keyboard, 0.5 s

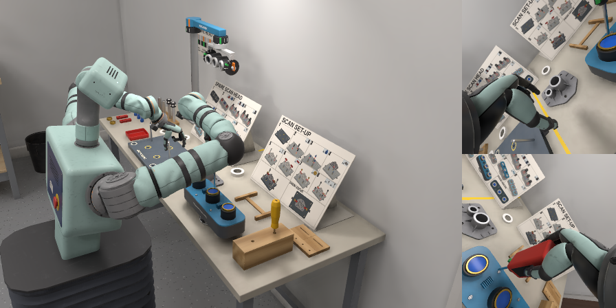R -48 687 1400, 4 100 -6, 75 1 66, 35, tips 12 14 105, 17 61 105, 4 62 105. L -215 776 1580, -1 100 0, -91 0 -42, 40, tips 13 -3 105, 13 -75 105, 6 -37 62. Base. Camera 1746, 1 46 89, 100 -1 0

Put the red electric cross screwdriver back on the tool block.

R> d2 w2 e1 x15 thumb 1 0 0 L> x1
